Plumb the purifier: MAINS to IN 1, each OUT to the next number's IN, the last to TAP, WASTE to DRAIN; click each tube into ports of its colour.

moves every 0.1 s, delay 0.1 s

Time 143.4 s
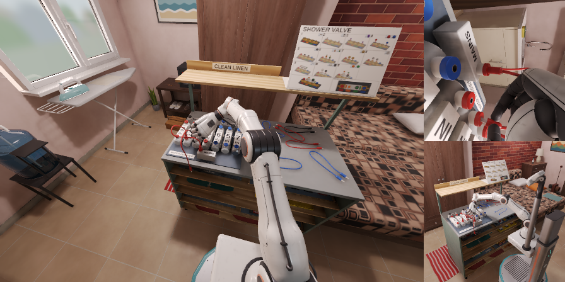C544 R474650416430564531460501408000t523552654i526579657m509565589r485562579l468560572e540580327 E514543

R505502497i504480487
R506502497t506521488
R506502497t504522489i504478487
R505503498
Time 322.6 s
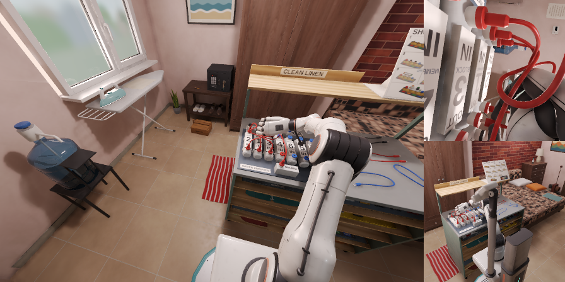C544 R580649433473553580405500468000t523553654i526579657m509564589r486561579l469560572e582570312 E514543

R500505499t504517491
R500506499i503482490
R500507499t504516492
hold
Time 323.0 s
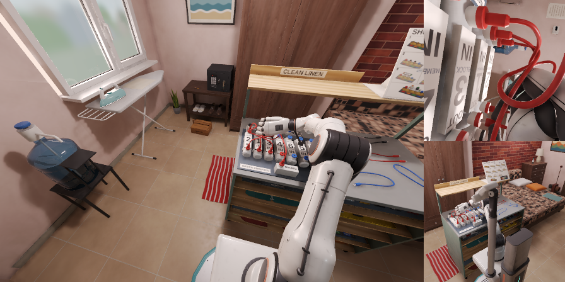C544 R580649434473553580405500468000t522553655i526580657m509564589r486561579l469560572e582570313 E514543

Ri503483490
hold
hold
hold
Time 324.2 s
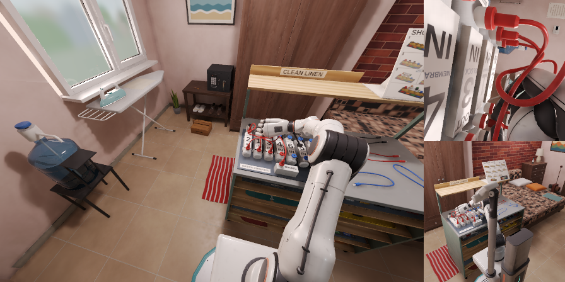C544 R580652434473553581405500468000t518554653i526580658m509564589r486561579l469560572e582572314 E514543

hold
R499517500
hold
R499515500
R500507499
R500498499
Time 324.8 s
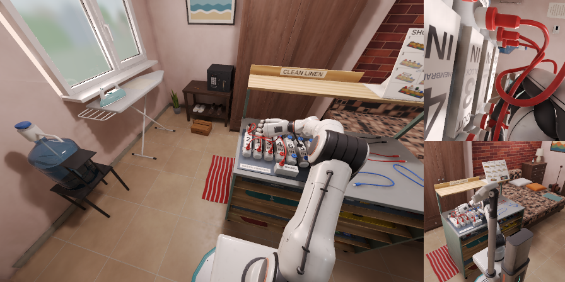C544 R580652434473553580405500468000t517554653i526580658m509564589r486561579l469560572e582571314 E514543

R500497499
R500498499
hold
hold
Rt509523487i505476483m500500501r500500501l501499501
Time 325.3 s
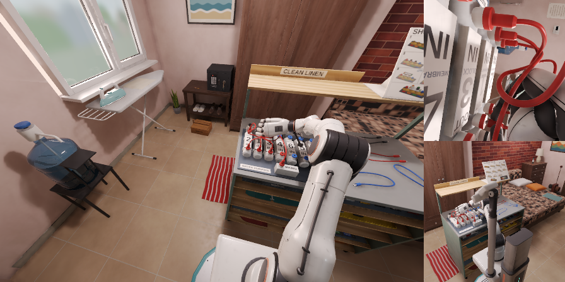C544 R580651433473553580405500468000t519553654i526580658m509564589r486561579l469560572e582571313 E514543

Rt507511494i502488491m500498506r500497504l501498505
Rt506498499i500502497m500497511r500499507l501497509
Rt505493501i499508499m500499509r500498508l501497509
Rt504493501i499508500m500500505
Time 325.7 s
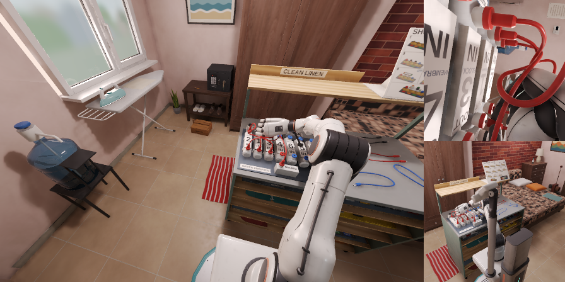C544 R580651434473553580405500468000t523552654i526581656m509561598r486559585l469557579e582571313 E514543

Rt502493501i499508501m500500503r500500503l501499504
Ri499504500m500500503r500500503
Rt500497500m500500503r500500503
R500498499500500501500m500500503
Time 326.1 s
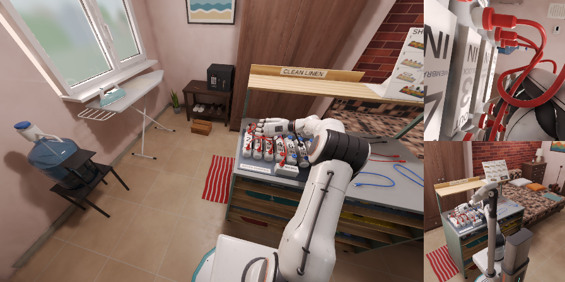C544 R580651433473553580405500468010t525544654i525590657m509561603r486558591l470555584e582571313 E514543

R500495500499500503500i500499500r500499502
R500493501499500505500
R500493502499500506500t500500501i500498500
R500493502499500505500t500501501
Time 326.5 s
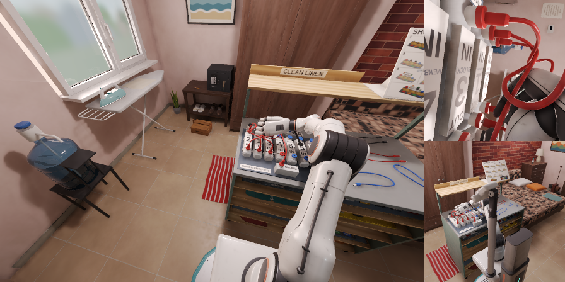C544 R580649434469553579406494468010t525544654i525589657m509561605r486557593l470555585e583573314 E514543

R500493502499500505500i500498499
R500494501499500504500i500498499
R500497500t499500500
Ri500499500
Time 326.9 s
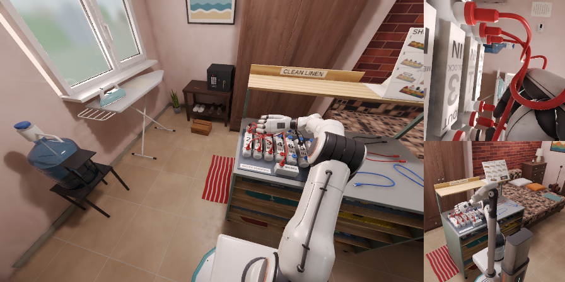C544 R580647435467553578406488468007t525546655i525588656m509561605r486557593l470555585e584575315 E514543

Rt499500500m499501501
hold
Rt500504500i500495500
hold
Rt500504500
Rt500499500i501495500
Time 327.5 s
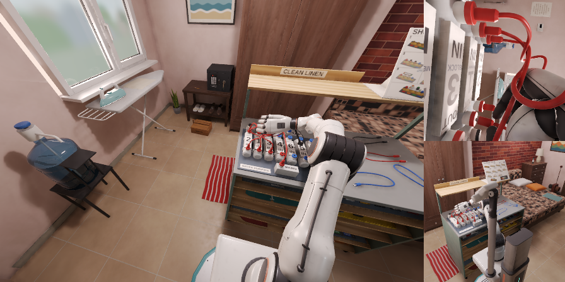C544 R580647435467553578406488468002t524549655i525584657m509562605r486557593l470555585e584575315 E514543

Ri500495500
Ri500495500
Ri500495500
Ri501494500
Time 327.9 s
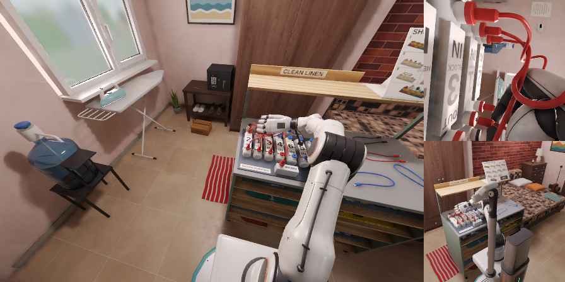C544 R580647435467553578406488468001t524548655i526579657m509562605r486557593l470555585e584575315 E514543

hold
Rt500504499i500497498
Rt501507498i501495497m500500497r500500498l500501498
Rt501509497i501493496m500500495r500500496l501500496
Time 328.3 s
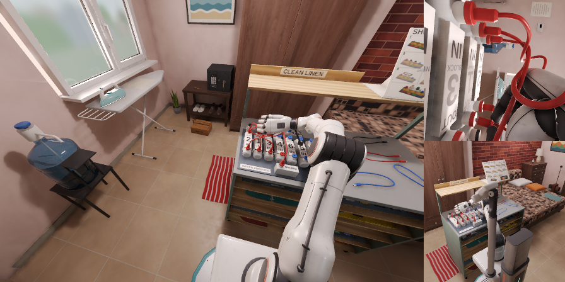C544 R580647435467553578406488468000t524549655i526577657m509562605r486557593l470555585e584574315 E514543

Rt501508497r500500496l501501496
Ri501493496m500500495r500500496l501501496
Rt501508497m500500496r500500496l501501496
Rm500500496r500501496
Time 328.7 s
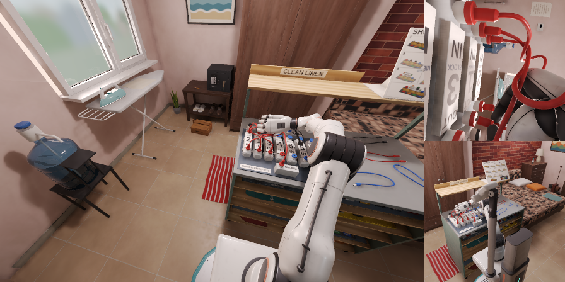C544 R580647435467553578406488468000t524551655i526577657m509562598r486557587l470557579e584575315 E514543

Rm500500496r499501496l500501497
R500501499t502515493i503486492m500500496r499501497l500501497
R500504500t504525486i505477484m500501497r499501498
R500507500t505532481i507471478m500501497r500502498l500501498
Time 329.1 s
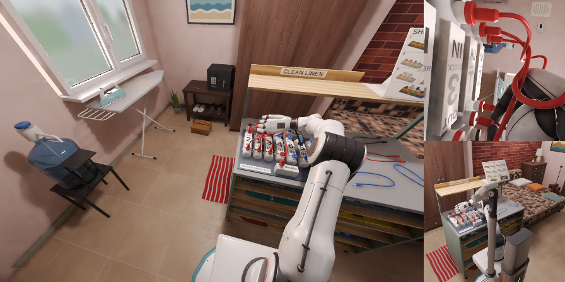C544 R580647435467553578406488468000t524551655i527577657m509562593r486558583l470558575e584575315 E514543

R500512499m500501497r500502498l500501498
R500516499m500501497r500502498l500501498
R500518499r499502498
R501520499i507471480
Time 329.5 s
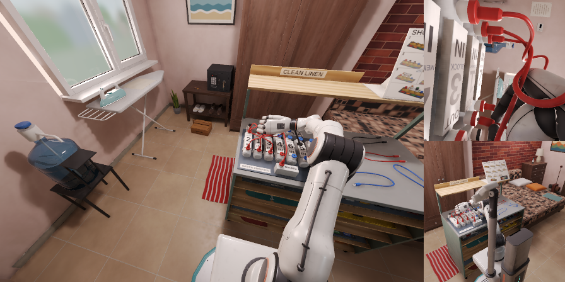C544 R580648436467552578406488468000t522553654i526577656m509564590r486560581l469559573e584576316 E514543

R501522499
hold
R502518501500500500500
hold
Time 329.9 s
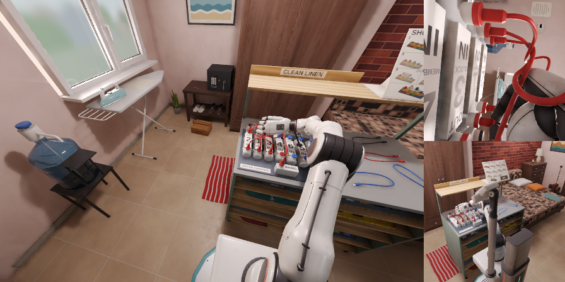C544 R580649435467553578406488468000t521553654i526577656m509564590r485561580l469559573e585576316 E514543

hold
R501511501
R501505501
R502500501
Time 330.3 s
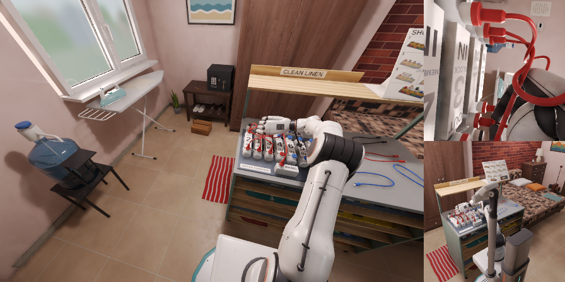C544 R580649435467553578406488468000t521553654i526577656m509564590r485561580l469559573e584576316 E514543

R502495501
R502495500
hold
hold
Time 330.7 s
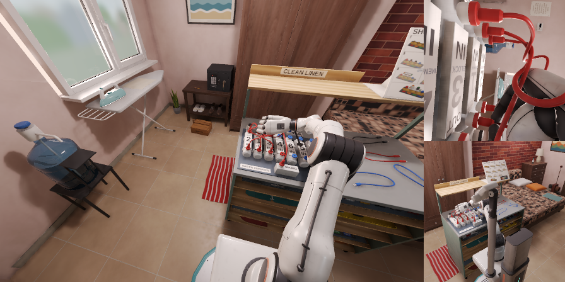C544 R580648435467553578406487468000t522553655i526576656m509564590r485561580l469559573e584575315 E514543

R500499498500500500500
hold
hold
hold
R500499499
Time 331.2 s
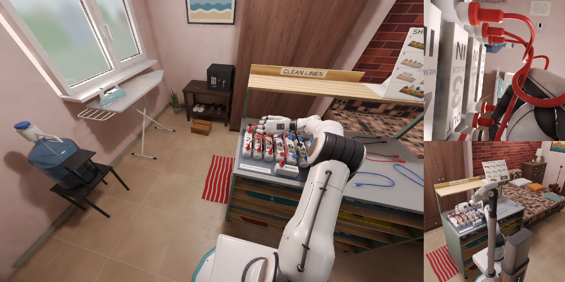C544 R579648435467553578406487468000t522553655i526576656m509564590r485561580l469559573e584575315 E514543

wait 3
Rr500500499
Rt506521488i504482488m500500503r500499502l501499502
Rt504503497i501500497m500499507r501495505l501499504
Rt503491501i499513500m500499509r500498507l501497510
Rt503490501i498514501r500498511
Rt502489501i498513502
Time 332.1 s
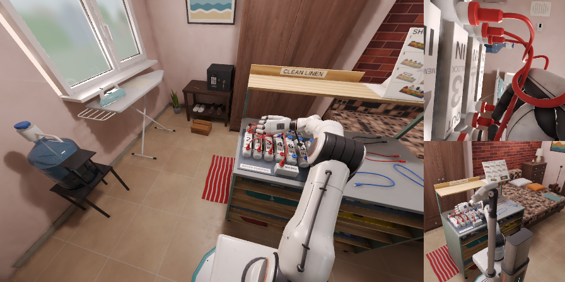C544 R579648434467553578406487468006t524547655i526586656m509563598r486557589l470556582e584575315 E514543

Rt501493500i499504501m500500503l500500502
Rt500495499m500500503l500499502
Ri500498500m500499506
Rt500498500
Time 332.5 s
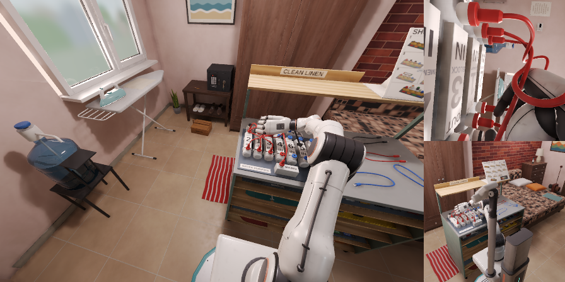C544 R579648434467553578406488468014t525541654i525591657m509562602r486557594l469555585e584575315 E514543

Rm500500503l501500500
Rt500500501
hold
Rt500501501
R502496498501500500500
R504494497t499500500
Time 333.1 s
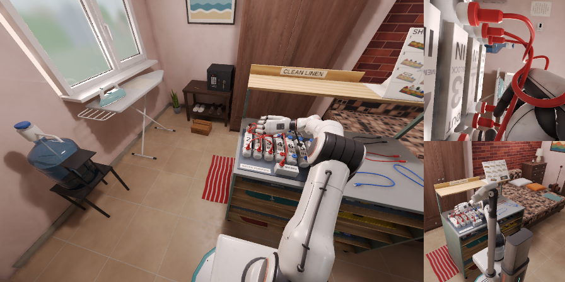C544 R579648434467553578406488468012t525543655i525590657m509562605r486557594l470555585e584575315 E514543

R504494496t499500500
R503495495
R502496495
R502496495
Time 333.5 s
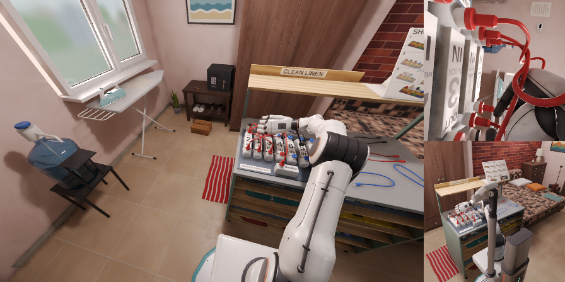C544 R581646433467553578406488468010t524544654i525590657m509562605r486557594l470555585e584573313 E514543

R502496494
R502495494
R501495495
R499495496t500498501
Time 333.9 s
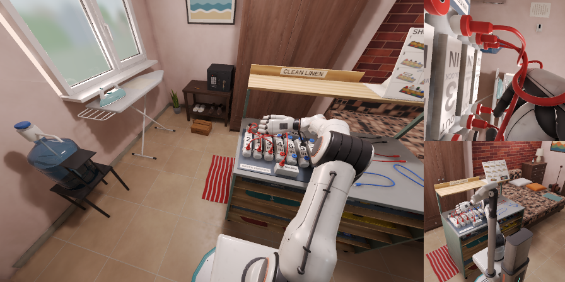C544 R581645431467553578406488468010t524544654i525590657m509562605r486557594l470555585e584571312 E514543

R498495496
R498495496
R498495496
R498495496
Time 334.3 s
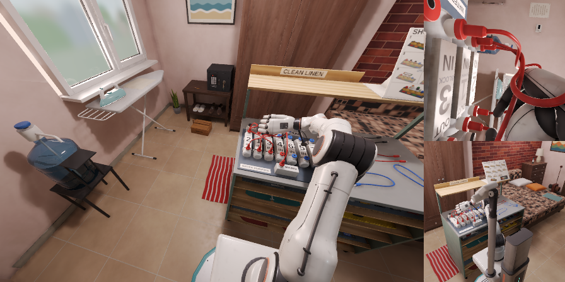C544 R581643430467553578406488468010t524544655i525590657m509562605r486557594l470555585e583570311 E514543

R498495496
R498495496t500498500
R498495495
R498495495
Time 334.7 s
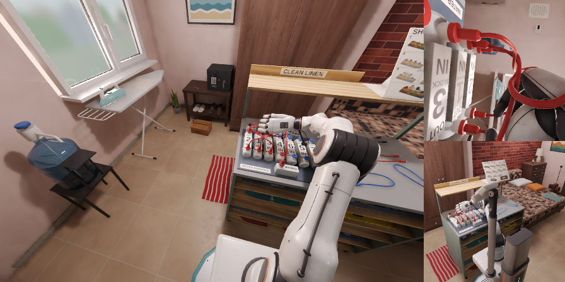C544 R580641428467553578406488468011t525543655i525590657m509562605r486557594l470555585e582568309 E514543

R498495496
R498495496
R497495496t499499500
R497495496
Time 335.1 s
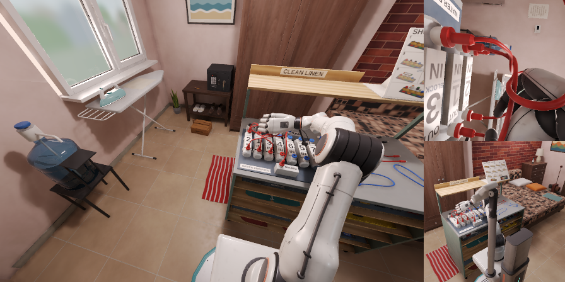C544 R579640427467553578406488468012t525543655i525590657m509562605r486557594l470555585e582566308 E514543

R498495496t499500500
R498495496
R498495496
R498494496
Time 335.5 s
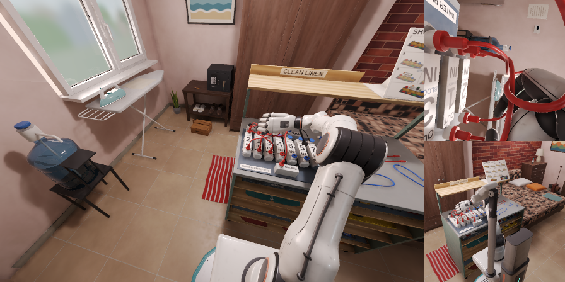C544 R578638426467553578406488468011t524543655i525590657m509562605r486557594l470555585e581564307 E514543

R498494495
R498495495
hold
hold
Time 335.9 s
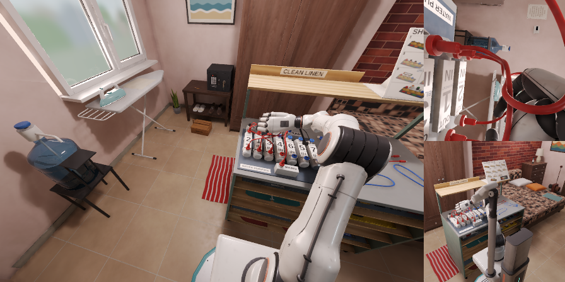C544 R577636424466553578406488468011t524543655i525590657m509562605r486557594l470555585e580563306 E514543

Ri500501500
R500498498t499493500i499506500
R499495497t498486500i498511500
R499494497t494479510i497515510
R500494497t494475519i497517520
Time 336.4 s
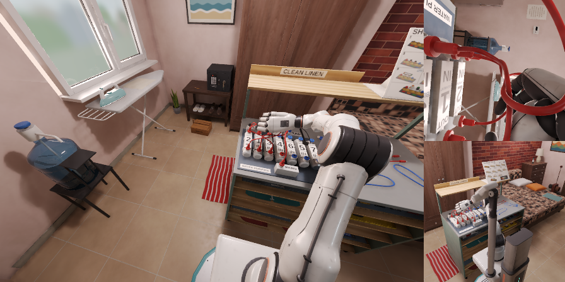C544 R577635424466553578406488468028t523532657i523601660m509562605r486557594l470555585e580562305 E514543

R501494496t495477521i499508517
R501493496t500487513i500502509
R500493496t499497505i500501503
R500494497t500503500
